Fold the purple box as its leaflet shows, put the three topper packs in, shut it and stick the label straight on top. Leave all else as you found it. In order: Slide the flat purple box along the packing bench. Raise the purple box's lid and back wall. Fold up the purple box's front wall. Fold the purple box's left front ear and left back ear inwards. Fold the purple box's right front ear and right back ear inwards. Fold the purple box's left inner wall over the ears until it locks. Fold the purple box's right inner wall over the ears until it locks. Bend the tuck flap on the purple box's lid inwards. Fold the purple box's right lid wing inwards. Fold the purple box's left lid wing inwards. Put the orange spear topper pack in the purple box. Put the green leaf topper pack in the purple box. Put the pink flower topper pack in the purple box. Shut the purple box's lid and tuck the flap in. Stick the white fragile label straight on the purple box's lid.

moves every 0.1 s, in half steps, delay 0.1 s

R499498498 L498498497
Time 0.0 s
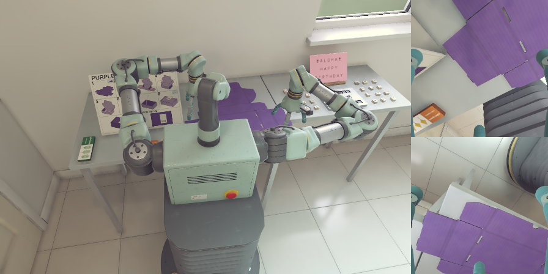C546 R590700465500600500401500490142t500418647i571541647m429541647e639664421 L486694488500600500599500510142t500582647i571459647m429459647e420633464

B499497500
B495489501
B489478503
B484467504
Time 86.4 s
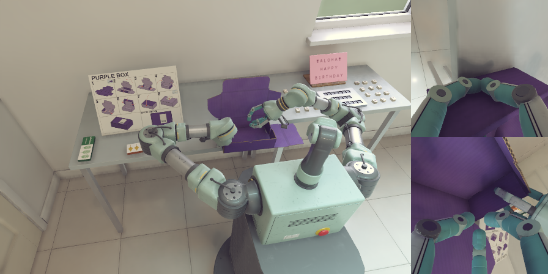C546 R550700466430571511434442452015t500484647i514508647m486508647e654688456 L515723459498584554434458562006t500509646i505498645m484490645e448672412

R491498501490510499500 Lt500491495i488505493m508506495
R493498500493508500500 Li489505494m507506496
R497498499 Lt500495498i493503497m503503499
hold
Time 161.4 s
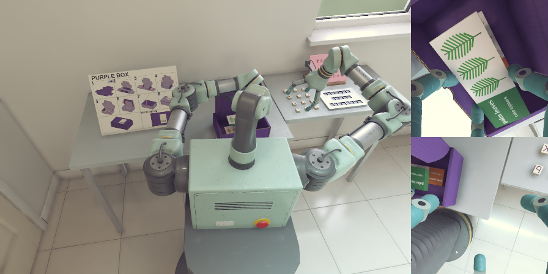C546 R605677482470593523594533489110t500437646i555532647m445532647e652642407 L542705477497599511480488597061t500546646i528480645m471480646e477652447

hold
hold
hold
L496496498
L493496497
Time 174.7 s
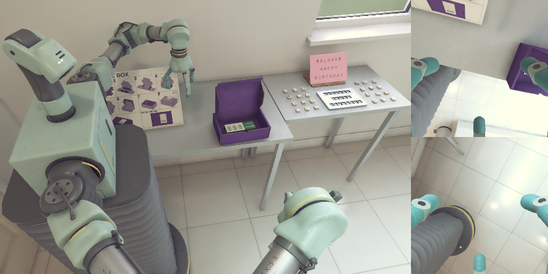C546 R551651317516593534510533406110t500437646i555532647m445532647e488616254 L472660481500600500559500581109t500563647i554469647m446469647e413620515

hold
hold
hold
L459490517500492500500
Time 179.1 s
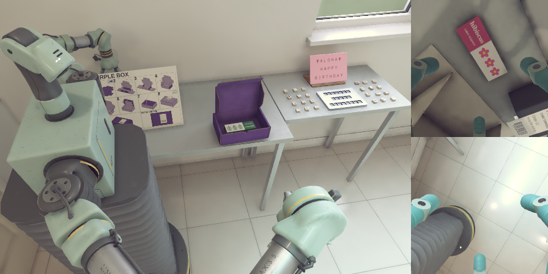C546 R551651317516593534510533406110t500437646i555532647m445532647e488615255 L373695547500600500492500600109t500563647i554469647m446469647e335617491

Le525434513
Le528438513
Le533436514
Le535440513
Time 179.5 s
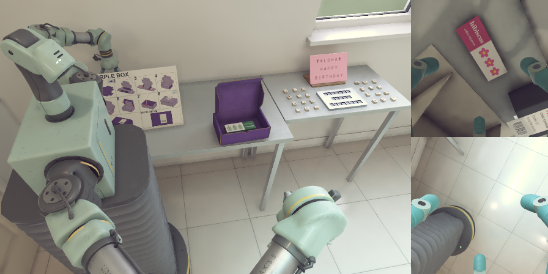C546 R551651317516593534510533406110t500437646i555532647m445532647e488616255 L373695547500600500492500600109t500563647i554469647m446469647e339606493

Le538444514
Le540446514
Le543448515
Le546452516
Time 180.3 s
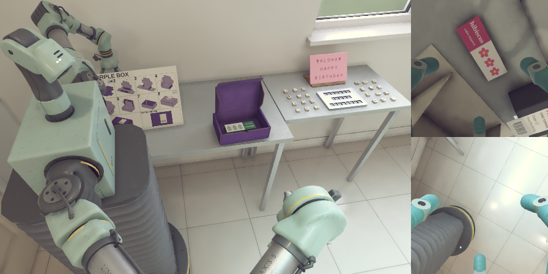C546 R551651317516593534510533406110t500437646i555532647m445532647e488616255 L373695547500600500492500600109t500563647i554469647m446469647e351592496

hold
L497528499t500496500i498501500m502501500
L496558498t500495500i496502500m504502500
L498584497501502502500
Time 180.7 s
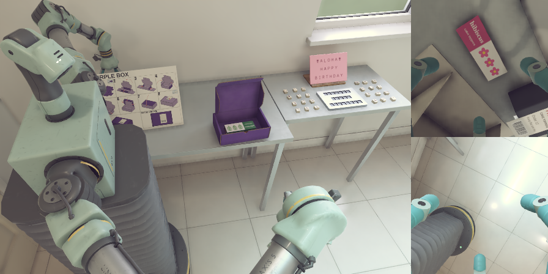C546 R551651317516593534510533406110t500437646i555532647m445532647e488616255 L373699547501600500492500600106t500560647i553469647m447469647e351594498

L497590499t500493500i492505500m508505500
L497590499t500499500i499501500m501501500
L496584498t500495500i491505500m509506500
L498558497t500502500i502499500m498499500
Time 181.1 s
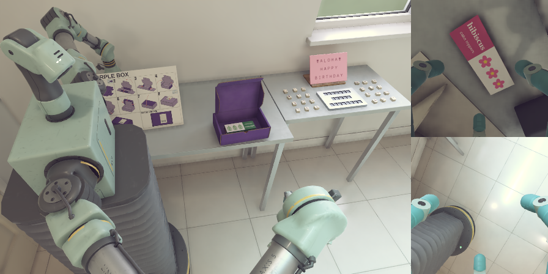C546 R551651317516593534510533406110t500437646i555532647m445532647e488616255 L373714547500600500493500600095t500556647i548472647m452472647e355603503

L498528497t500502500
Lm495497500
hold
hold
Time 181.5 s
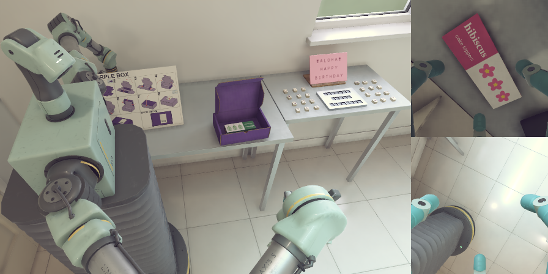C546 R551651317516593534510533406110t500437646i555532647m445532647e488616255 L373718546500600500493500600098t500558647i549472647m451472647e356605504

hold
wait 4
L499514498t500496500i498501500m502501500
L501532497t500492500i493504500m507504500
L501548497t500497500i498501500m502501500
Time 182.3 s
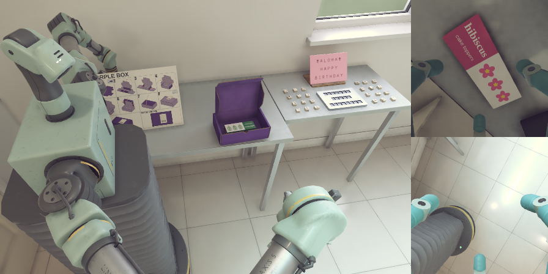C546 R551651317516593534510533406110t500437646i555532647m445532647e488616255 L373719546500600501493499600097t500556647i549472647m451472647e357607505

L501548497500498500500t500494500i493504500m507504500
L499532498t500503500i503499500m498499500
hold
L498502497500500500500i504498500
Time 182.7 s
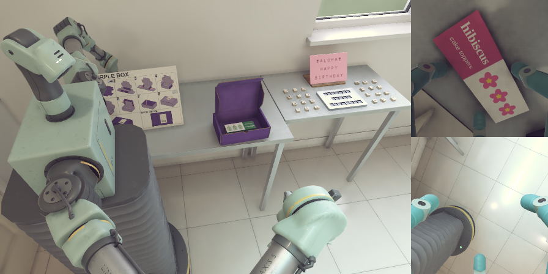C546 R551651317516593534510532406110t500437646i555532647m445532647e488616255 L373727546500600500492500600088t500552647i545474647m455474647e359611507

hold
hold
Lt500496500i497502500m503502500
Lt500488500i490505500m510506500
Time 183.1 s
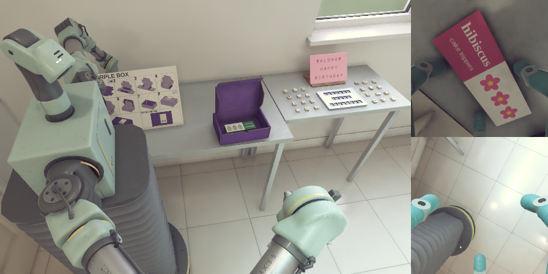C546 R551651317516593534510533406110t500437646i555532647m445532647e488616255 L373727546500600500492500600093t500555647i548473647m453473647e359611507

Lt500488500
Lt500489500i490505500m510506500
Lt500500499i490506500m503501500
Lt500497499i497503499m503503499
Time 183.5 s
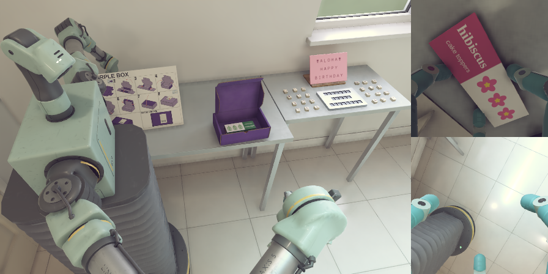C546 R551651317516593534510533406110t500437646i555532647m445532647e488616255 L373727546500600500492500600074t500546647i538477647m462477647e359611507

Lt500492498i495505498m507506498
Lt500487498i494506498m511508497
L499490498i493507498m509508498
L499452498t500485498i492508498m509509498
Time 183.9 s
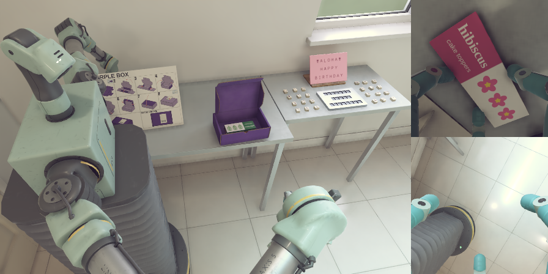C546 R551651317516593534510533406110t500437646i555532647m445532647e488616255 L373727546500600500492500600068t500545646i534478646m467478646e359611507

L499408498t500487498i490508497m509508498e467442471
L499372498i491508498
L499358498
L499358498i495508499m505508498
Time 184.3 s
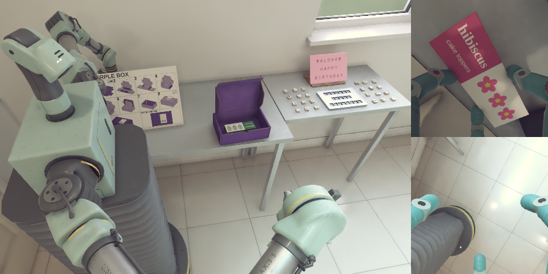C546 R551651317516593534510532406110t500437646i555532647m445532647e488616255 L373710546499600500492500600064t500545646i531478646m469478646e354600501

L503358498
L516362499
L528364499i496509498m504509498
L542368499499502498500e509436470
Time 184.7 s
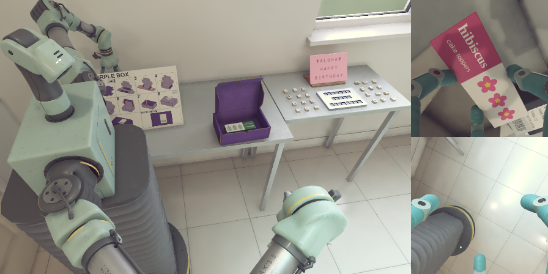C546 R551651317516593534510533406110t500437646i555532647m445532647e488616255 L375687546499600501492499600064t500545646i531479646m470478646e352586494

L550372496499504498500e513440472
L559376492499508498500i497509498m503510498e521444477
L568384484500514500500e527444480
L581398471500518500500
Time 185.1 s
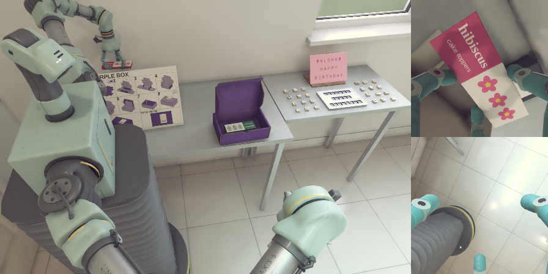C546 R551651317516593534510532406110t500437646i555532647m445532647e488616255 L385666545500600500496500600064t500545647i531479645m469479645e355576490

L593416456500522500500
L597436437499522498500
L600452423499524498500i498509499m503510499
L599468414499524498500
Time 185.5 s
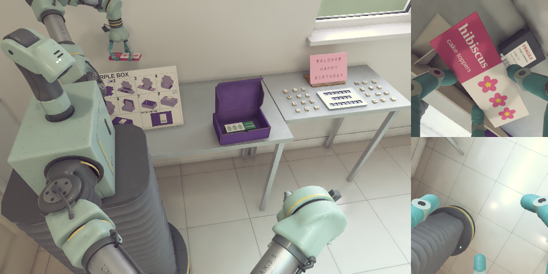C546 R551651317516593534510532406110t500437646i555532647m445532647e488616255 L403653535500600500511500599064t500546647i531479645m469479646e360567486

L600482411500524500500
L602492410500524500500
L602500410499526498500
L604504411499526498500i499510499m502510498
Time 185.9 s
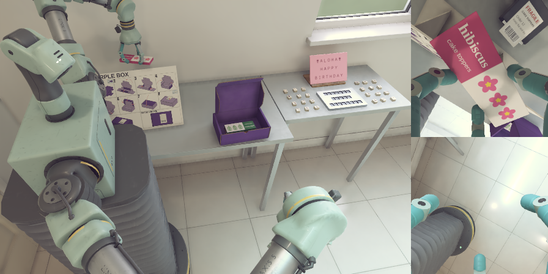C546 R551651317516593534510533406110t500437646i555532647m445532647e488616255 L419651522499600501523499597064t500546647i531479646m469480646e366563485

L603506412499526498500
L604506414499524498500
L604508414499524498500
L605512413499522498500i499509499m500510499
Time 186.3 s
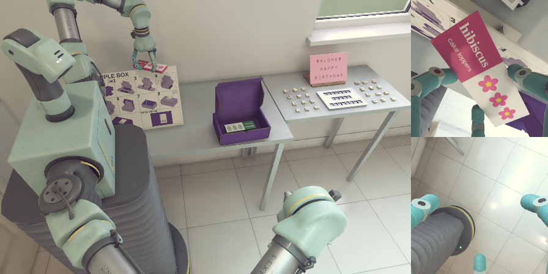C546 R551651317516593534510532406110t500437646i555532647m445532647e488616255 L439653505499600501539500592064t500546647i532480646m469480646e377561489

L605516413499522498500
L605520415499520498500
L604524418499520498500e608520528
L604526418499518498500e615524523
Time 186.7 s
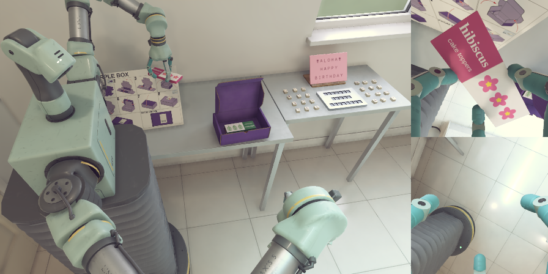C546 R551651317516593534510533406110t500437646i555532647m445532647e488616255 L455656492499600501549500587064t500546647i531480646m469480646e394561492

L599528421499518498500e613530520
L570518445
L536510472
hold
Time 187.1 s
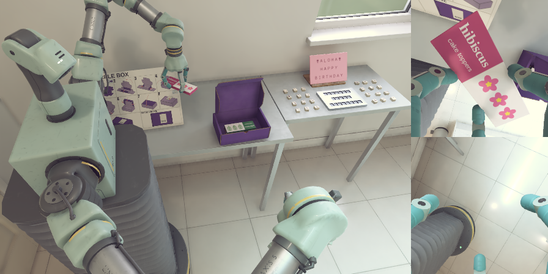C546 R551651317516593534510533406110t500437646i555532647m445532647e488616255 L469660482499600501555500583064t500546647i531480646m469480646e409565494

hold
L494496502499500498500
hold
L498498501e496528524
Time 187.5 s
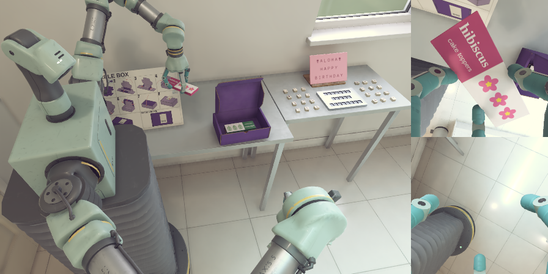C546 R550651317516593534510533406110t500437646i555532647m445532647e488616254 L468660482500600500555500583064t500546647i531480646m469480646e409565494

Le489552543
Le484572556
Le487578554
Le491578549
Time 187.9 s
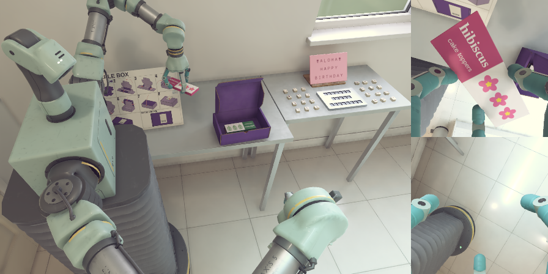C546 R551651317516593534510533406110t500437646i555532647m445532647e488616255 L469660482500600500555500583064t500546647i531480646m469480646e406575502

Le495576544
Le498574537
Le502572532
Le504570528
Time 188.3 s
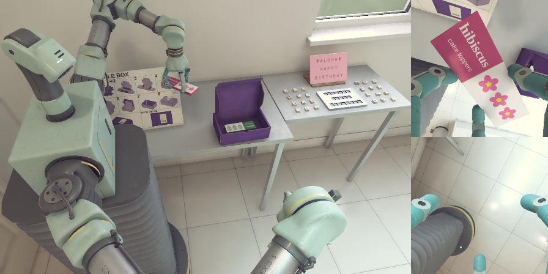C546 R551651317516593534510533406110t500437646i555532647m445532647e488616255 L469660482500600500555500583064t500546647i531480646m469480646e405588509

Le506564524
Le508556519
Le510554515
Le509550513
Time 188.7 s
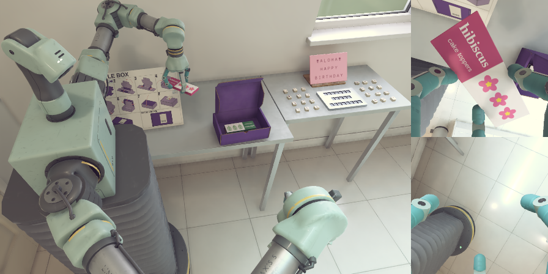C546 R551651317516593534510533406110t500437646i555532647m445532647e488616255 L469660482500600500555500583064t500546647i531480646m469480646e405598512

Le512550511
Le511544510
Le514544507
Le512540507
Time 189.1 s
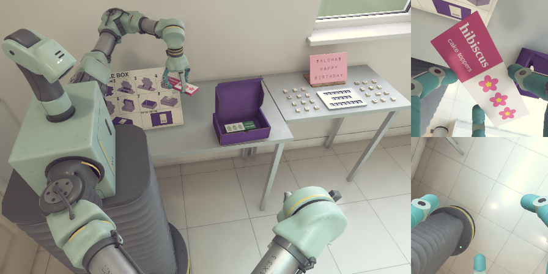C546 R551651317516593534510533406110t500437646i555532647m445532647e488616255 L469660482500600500555500583064t500546647i531480646m469480646e406606514

hold
hold
hold
hold
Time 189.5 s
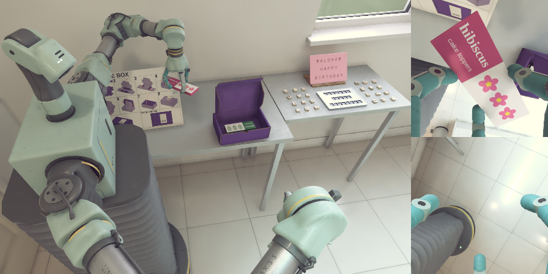C546 R551651317516593534510533406110t500437646i555532647m445532647e488616255 L468660482500600500555500583064t500546647i531480646m469480646e407610515

hold
B501498504
B504494511
B507488520
B510484528
B513480535
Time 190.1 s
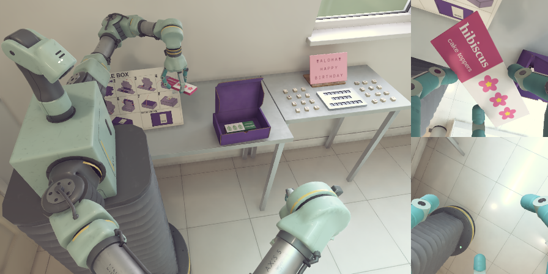C546 R556651322515593534515532407110t500437646i555532647m445532647e497616256 L466661483500600500551500586064t500546647i531480646m469480646e403609512

B516476542
B519471550
B521468557
B523465563
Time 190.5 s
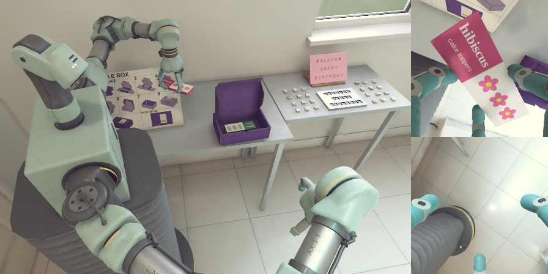C546 R569651331511593536525533409110t500437646i555532647m445532647e521616261 L461660481500600500541500591064t500546647i531480646m469480646e394609502

B526462568
B528459574
B530457579
B532455582
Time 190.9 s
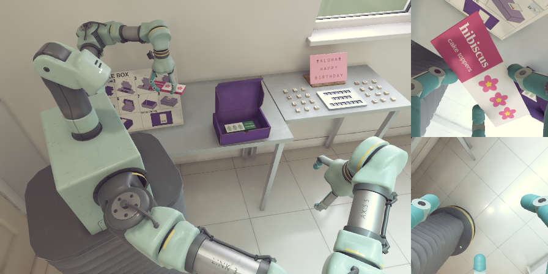C546 R587651352504593537542533415110t500437646i555532647m445532647e555616275 L453660479500600500523500597064t500546647i531480646m469480646e383609486

B534453585
B534452588
B535451591
B535450592
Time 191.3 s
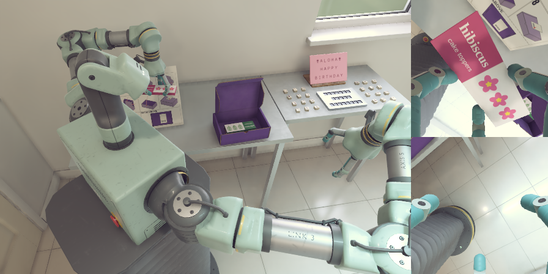C546 R604651383494593537561533428110t500437646i555532647m445532647e591616300 L444660474500600500499500600064t500546647i531480646m469480646e373609463

B536450592
B535450591
B536450590
B535451589
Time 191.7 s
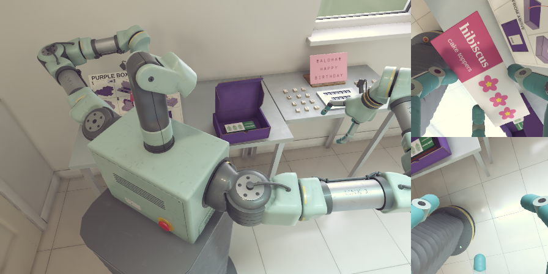C546 R614651418485593535577533446110t500437646i555532647m445532647e622616335 L436660466500600500474500597064t500546647i531480646m469480646e370609438

B534453586
B532455583
B530456579
B528459575
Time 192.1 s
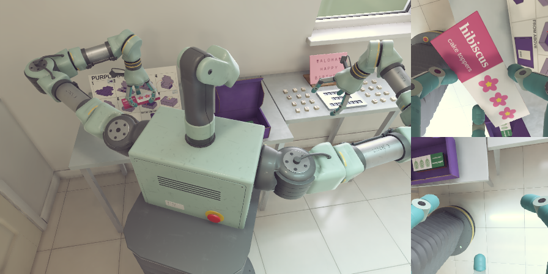C546 R615651453477593530588533465110t500437646i555532647m445532647e642616373 L430660457499600500452500588064t500546647i531480646m469480646e373609415

B526461570
B524465564
B522468558
B519472551
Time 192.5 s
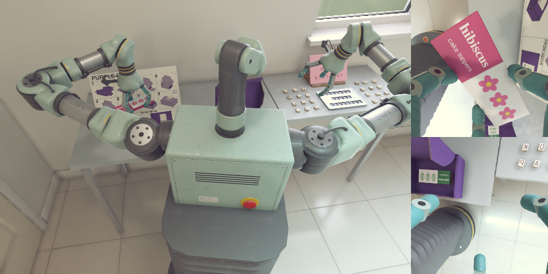C546 R609651480472593525593533483110t500437646i555532647m445532647e651616405 L427660449500600500436500577064t500546647i531480646m469480646e378610398

B516475544
B513479537
B511483529
B508488521
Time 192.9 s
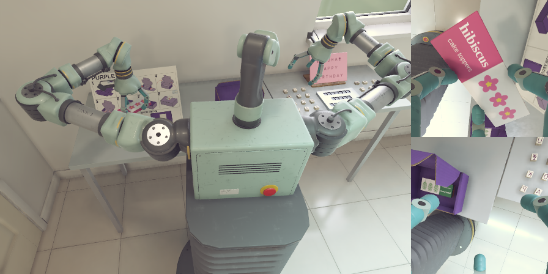C546 R603651496469593522594533494110t500437646i555532647m445532647e653616425 L426660444500600500428500569064t500546647i531480646m469480646e383610388

B504492513
hold
hold
hold
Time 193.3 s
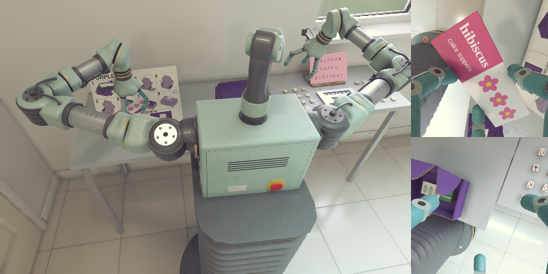C546 R601651500469593521594533497110t500437646i555532647m445532647e654616429 L426660442500600500425500567064t500546647i531480646m469480646e384610386

hold
hold
hold
hold
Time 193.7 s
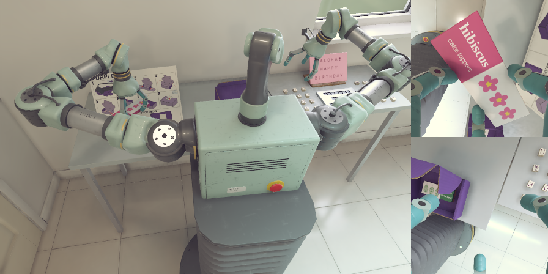C546 R601651500469593521594533497110t500437646i555532647m445532647e653616429 L425660442500600500425500567064t500546647i531480646m469480646e384609386

L501496497
hold
hold
hold
